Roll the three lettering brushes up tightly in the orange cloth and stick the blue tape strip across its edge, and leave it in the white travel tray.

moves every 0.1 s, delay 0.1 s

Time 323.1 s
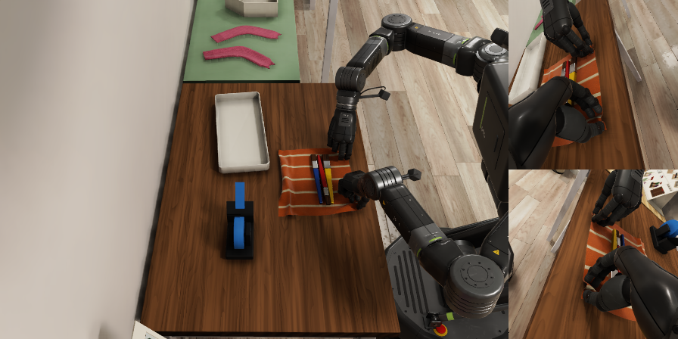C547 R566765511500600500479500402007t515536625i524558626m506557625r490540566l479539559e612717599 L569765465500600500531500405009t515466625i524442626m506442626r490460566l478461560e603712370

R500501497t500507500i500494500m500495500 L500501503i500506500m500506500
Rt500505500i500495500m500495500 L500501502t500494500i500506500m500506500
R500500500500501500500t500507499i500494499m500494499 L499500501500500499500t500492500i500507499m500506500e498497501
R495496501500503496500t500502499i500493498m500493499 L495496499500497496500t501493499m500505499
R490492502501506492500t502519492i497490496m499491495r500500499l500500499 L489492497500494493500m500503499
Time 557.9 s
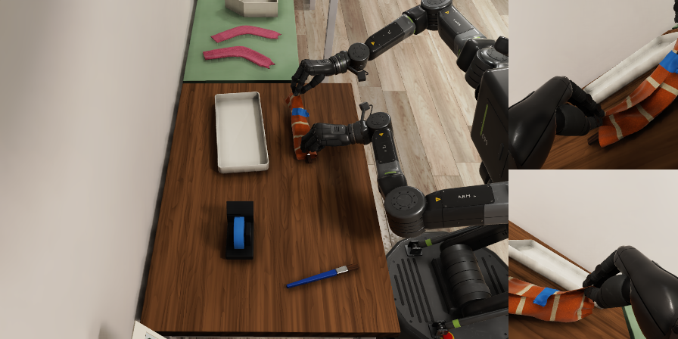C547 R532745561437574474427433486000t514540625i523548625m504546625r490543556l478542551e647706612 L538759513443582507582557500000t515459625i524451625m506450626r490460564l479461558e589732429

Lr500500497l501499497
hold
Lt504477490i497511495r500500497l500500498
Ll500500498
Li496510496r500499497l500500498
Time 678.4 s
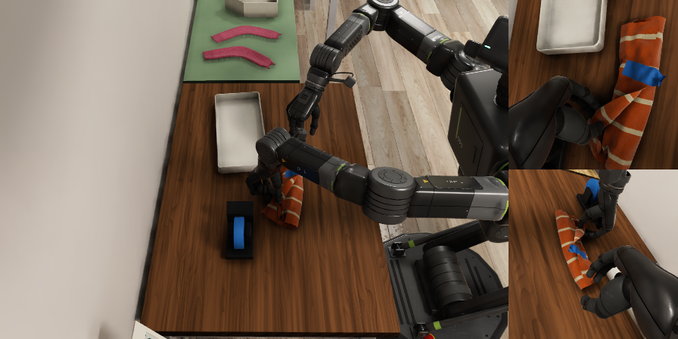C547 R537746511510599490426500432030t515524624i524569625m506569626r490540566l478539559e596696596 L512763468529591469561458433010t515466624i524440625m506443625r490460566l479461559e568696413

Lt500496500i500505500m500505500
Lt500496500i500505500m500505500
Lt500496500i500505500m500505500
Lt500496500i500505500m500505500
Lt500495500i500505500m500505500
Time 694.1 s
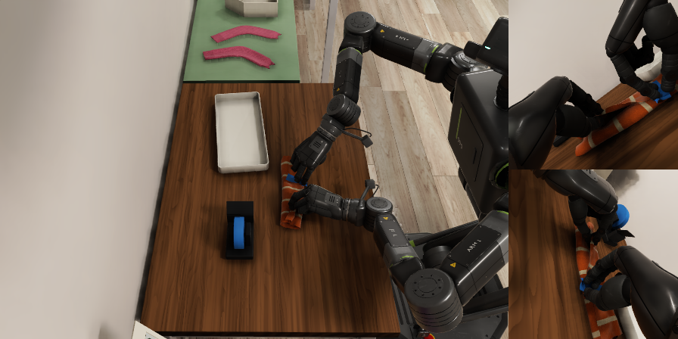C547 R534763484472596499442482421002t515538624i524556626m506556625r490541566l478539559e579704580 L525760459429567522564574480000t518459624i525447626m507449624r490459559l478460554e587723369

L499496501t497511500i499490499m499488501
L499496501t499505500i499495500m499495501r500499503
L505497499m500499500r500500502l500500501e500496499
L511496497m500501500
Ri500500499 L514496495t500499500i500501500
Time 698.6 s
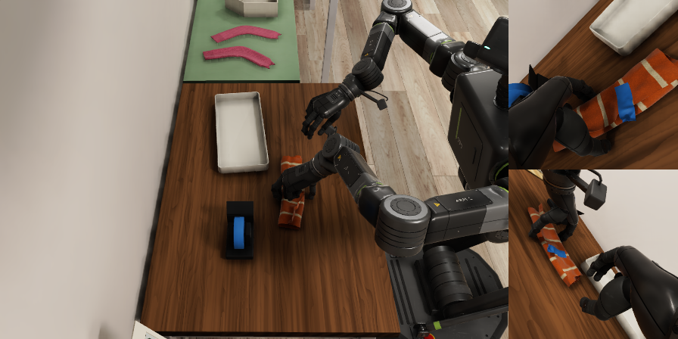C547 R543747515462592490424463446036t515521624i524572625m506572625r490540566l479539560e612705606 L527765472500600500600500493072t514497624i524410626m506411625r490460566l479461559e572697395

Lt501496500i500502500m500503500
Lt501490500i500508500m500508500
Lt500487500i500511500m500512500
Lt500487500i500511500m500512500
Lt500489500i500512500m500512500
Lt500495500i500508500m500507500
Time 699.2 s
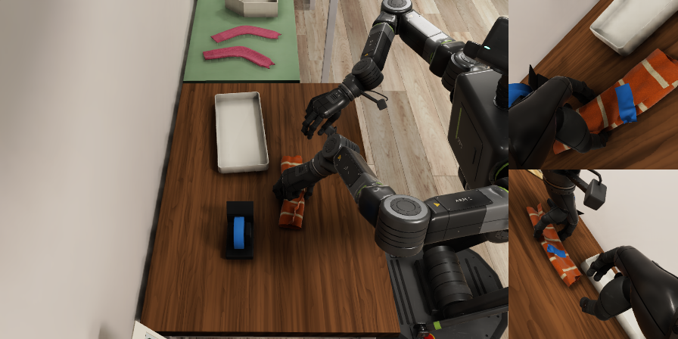C547 R543747515462592490424463446036t515521624i524572625m506572625r490540566l479539560e612705606 L526765472500600500600500493044t515482624i524423626m506424625r490460566l479461559e572697395

Li500502500m500502500r500500499l500500499
Lt500494499i499503499m500503499r500500497l501500497
hold
Lr500500497
Lr500500497l500500498
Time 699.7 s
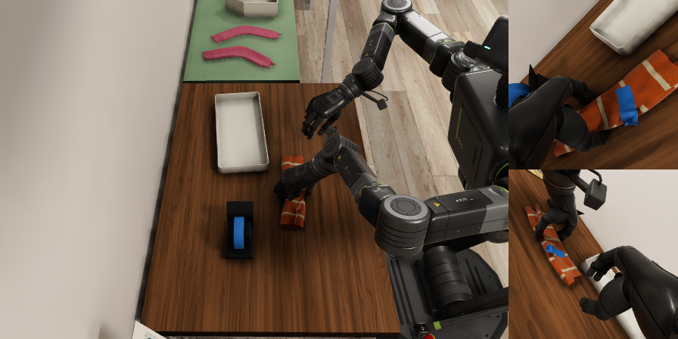C547 R543747515462592490424463446036t515521624i524572625m506572625r490540566l479539560e612705606 L527765472500600500600500493043t515483624i524424625m506425625r490460562l479461556e572697395

hold
Lr500499498l500499498
Lr500499498
Ll500499499
Lr499499499l500499499
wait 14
R501498498 L501500499
hold
hold
hold
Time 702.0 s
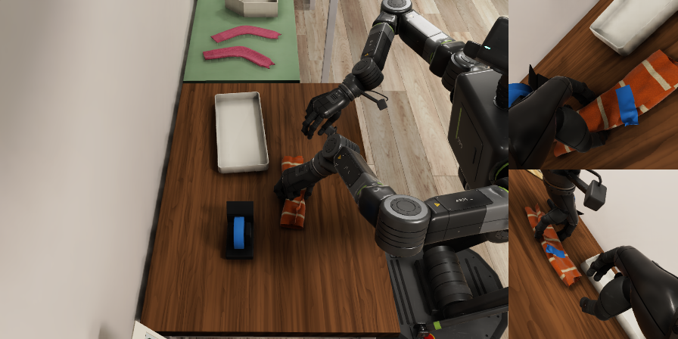C547 R543747515462592490424463446036t515521624i524572625m506572625r490540566l479539560e611705605 L527765472500600500600500493043t515483624i524424625m506425625r490459559l478459554e572697395

L501499499
L501498499
L502497499
L502496499
L501496499500500500500
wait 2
L501498499500500499500
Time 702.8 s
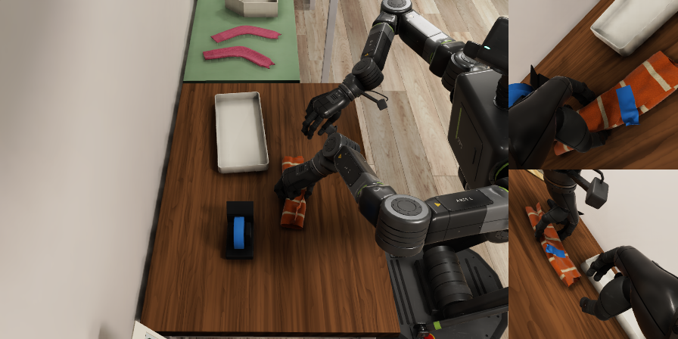C547 R543747515462592490424463446036t515521624i524572625m506572625r490540566l479539560e611705605 L527765471500600500600500493043t515483624i523424625m506425625r490459559l478459554e572697395

L500495499500500495500e500494503
L500491499499500490500
L500489500499500487500
R501499498500501500500 L500490500499500487500
R500497489499506501500 L500492499500501488500
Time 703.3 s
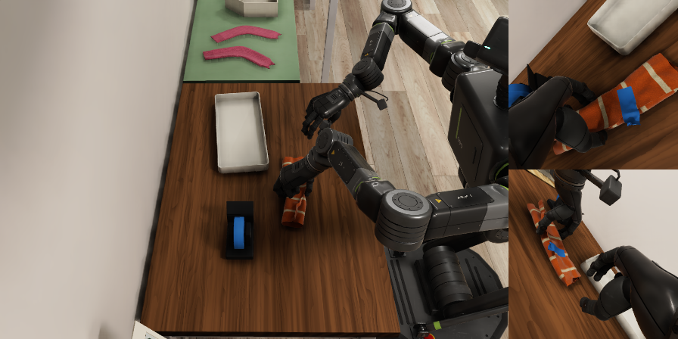C547 R543747515462592490424463446036t515521624i524572625m506572625r490540566l479539560e611705605 L527761472515599498599485493042t515482624i523425625m506425625r490459559l478459554e571694397

R499495479498511502500 L500495500500501488500
R499494474497514503500 L499497499499500488500
R498494474497515503500 L499497499499500488500
R499493474497515503500e455501465 L500496499499500488500
R499493474498515503500e455500459 L500497499499500488500
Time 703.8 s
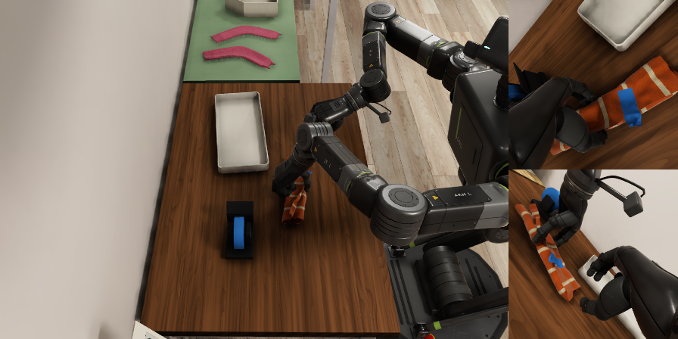C547 R542745504457590495416458466036t515521624i524572625m506572625r490540566l479539560e591707592 L527759471537593497593463493042t515482624i523425625m506425625r490459559l478459554e570696402

R499493474498515504500e458502456 L500497500499500488500
R499494474497514504500e463503454 L500497500499500489500
R499494474497514503500 L500497499499500489500
R499494476498514503500 L500498499499500488500
R499496484499509502500 L500497500500500488500
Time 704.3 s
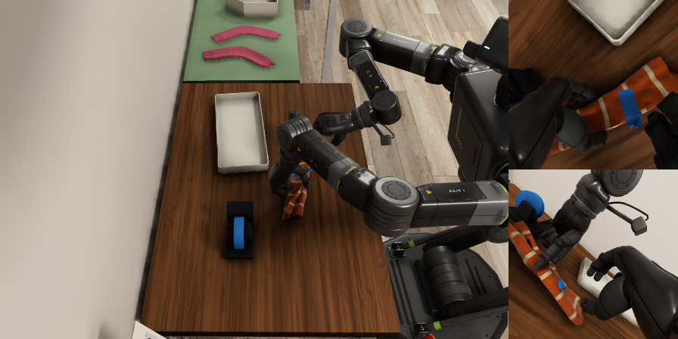C547 R540742491451587502413452491036t515521624i524572625m506572625r490540566l479539560e572708568 L527758471556582495582443494042t515482624i523425625m506425625r490459559l478459554e568699410

R501498494 L500497500499500488500
L500497500499500488500
L500498500499500489500
L500498499499500489500
L501498499499500489500
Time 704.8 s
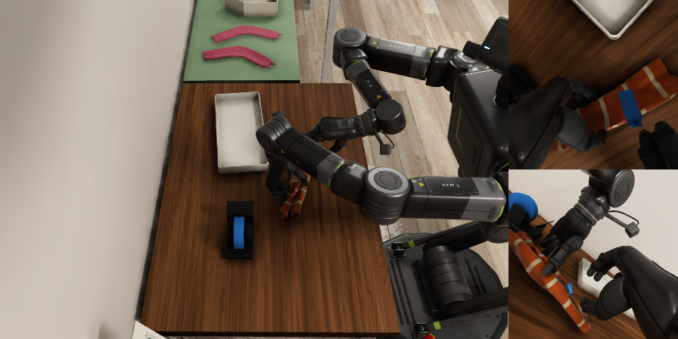C547 R540741489450587504413450496036t515521624i524572625m506572625r490540566l479539560e570708565 L527757471573568494568427495042t515482624i523425625m506425625r490459559l478459554e568702421

L501498500499500493500
hold
hold
hold
hold
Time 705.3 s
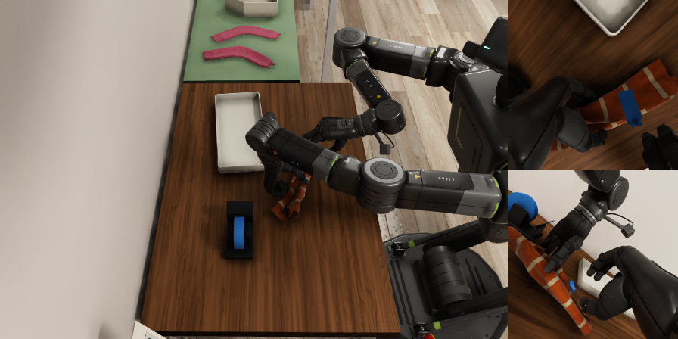C547 R540741489450587504413450496036t515521624i524572625m506572625r490540566l479539560e570708565 L528756472579561494561421496042t515482624i523425625m506425625r490459559l478459554e568704427

hold
hold
R501501509501494497500t500503500i500497500m500497500 L502500499501500506500
R502504519502487494500t500508500i500492500m500491500 L504500498501500512500e499490469
R504505525502485492500t500511500i500489500m500489500 L505499499501500515500e501487466
R505505525501484492500t500503500i500499500m500498500r500500499l500500499 L505500500501500515500
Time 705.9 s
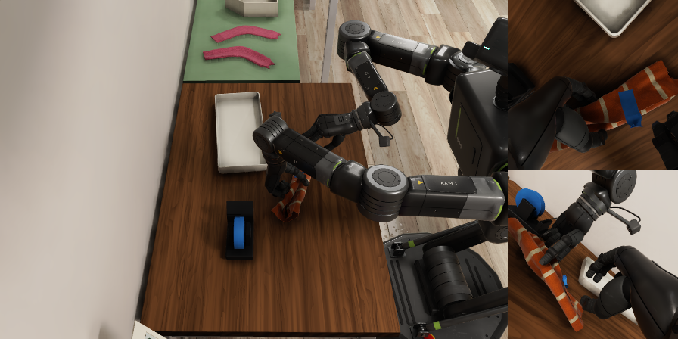C547 R541743495457590500411457482022t515528624i524565625m506565626r490540566l479539560e579707579 L528757471569572494572430495042t515482624i523425625m506425625r490459559l478459554e568700416

R504505524501484492500i500499500m500498500r500501500l500501500 L504500499502499515500
R503505523502484492500t500503500i500497500m500497500r500501500 L504500498502499515500
R503505523502484492500t500503500i500495500r500500501 L504500498502500514500
R503504521501486493500t500504500i500496500 L504501499501500514500
R503502513500491495500m500498499r500499500l500499500 L504501499501500515500
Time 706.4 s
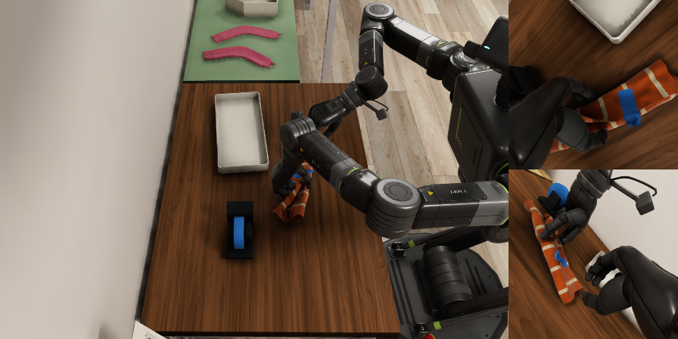C547 R543747508471595492415471456014t515531624i524561625m506560625r490540567l479540560e599706599 L529759471547588496588452494042t515482624i523425625m506425625r490459559l478459554e570696404

R502500504t500505499i500497499m500497499r500500497l500500498 L504501499501500515500e504491487
Rt499500500i500499500m500500499r500500499l500499500 L504501498502500514500
Rt500501500m500501500 L504502498502500514500
Rm500502501r500500501 L504503499501500515500
Ri500501500r500500501 L504504499501500515500
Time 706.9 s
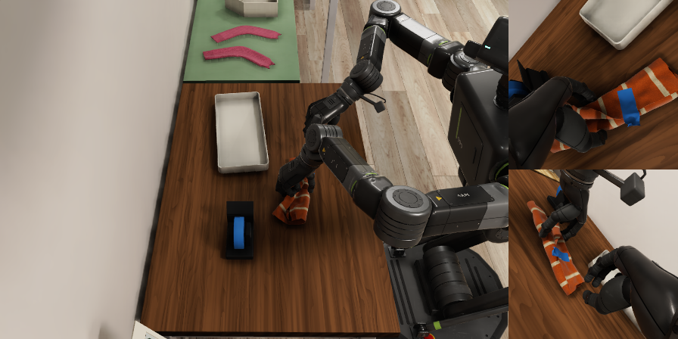C547 R543747509474596491416472454011t515533624i524560625m506560625r490540566l478539560e601705600 L529760471522598498597478493042t515482624i523425625m506425625r490459559l478459554e572693397

L505505500501500515500
L505506499501500514500
L504506499501500510500t500495500i500502500m500503500e500502499
L503506499501500506500i500502500m500502500e500501500
L502505499t500497500i500502500
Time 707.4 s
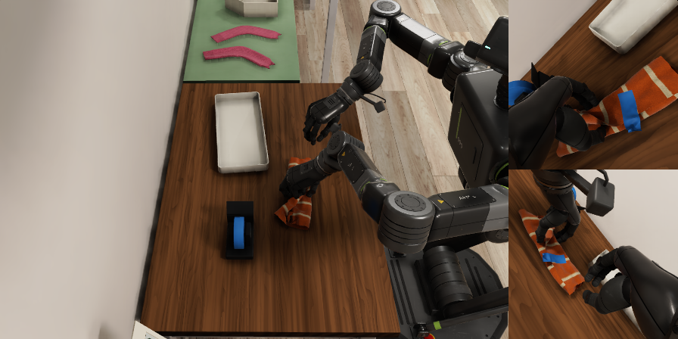C547 R543747509473596491416472454012t515534624i524561625m506561626r490540566l478539560e601705600 L530763471501600500600499492034t514477624i523428625m506428625r490459559l478459554e573693394

L501507499i500502500
L500508499t501502500i500498500m500498500r500500501l501501501
Lt501510501i500492501m500492501r500501504l500500502
Lt501514501i500489500m500488500r500500504l501501505
Lt501514501i500490500m500489500r500500504l500501504
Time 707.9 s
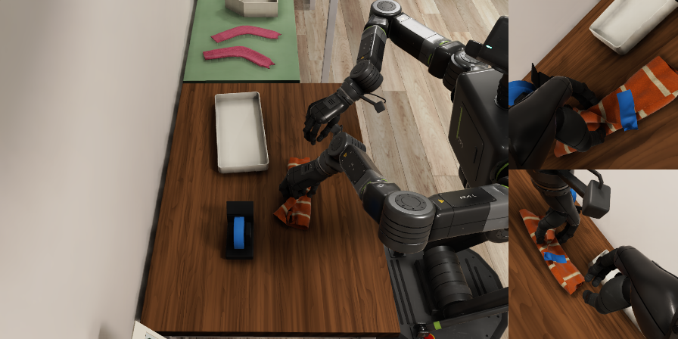C547 R543747509474596491416472454012t515534624i524561625m506561626r490540566l478539560e601705600 L530765471501600500600499492048t515484624i523421626m506422625r490459562l478460556e572694394

Lt500509500m500494500r500500502
Lt500503500m500497501r500500502l500500501
Ll500500501
Lm500498500r500500501
Lm500498500
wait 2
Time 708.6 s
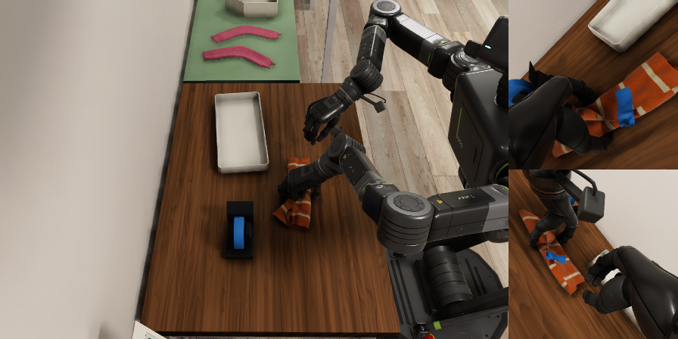C547 R543747509473596491416472454012t515534624i524561625m506561626r490540566l478539560e601705600 L530765471500600500600500492061t515491624i523415625m506415625r490459566l478461559e572694395

L501497499
L501488498
L501478497t500497500i500503500m500502500
L503475494500501502500t500491500i500509500m500509500
L505477490501503504500t500488500i500512500m500512500
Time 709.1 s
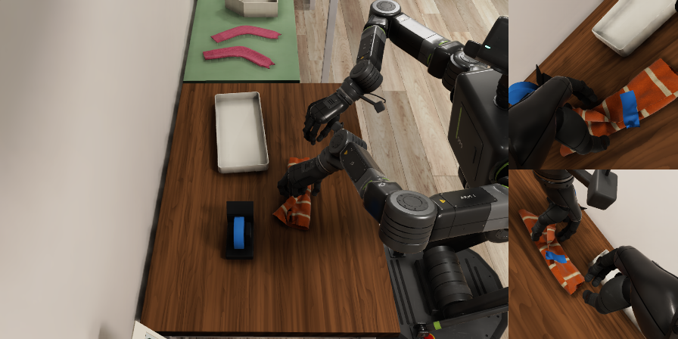C547 R543747509473596491416472454012t515534624i524561625m506561626r490540566l478539560e601705600 L531758470499600500600501492056t515488624i523419625m506417625r490459566l478461559e574691392

L508480482502506507500t500489500i500512500m500512500
L511483475502509510500t500490500i500507500m500511500e518492464
L513485472503511512500t500498500i500505500m500505500
L513486472503512512500t500497500i500503500m500504500
L514486472503511512500t500500499i500501500
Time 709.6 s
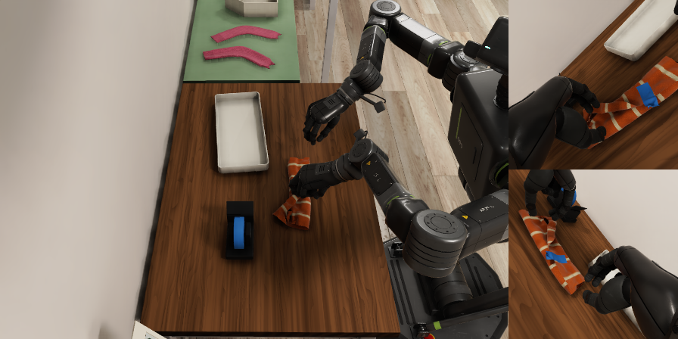C547 R543747509473596491416472454012t515534624i524561625m506561626r490540566l478539560e601705600 L535749459482598506595519476031t515477625i523431625m506431625r490459566l478461559e584688374

L513487474502510511500t500494499i500502500m500503499r500500499l501500499
L509491484501507507500t499500500i501500500m500501500r500500501l501500500
Lt500497500i500502500m500502500r500500499
L500499500t500500501i500501500m500499500r500500501
Lm500499500
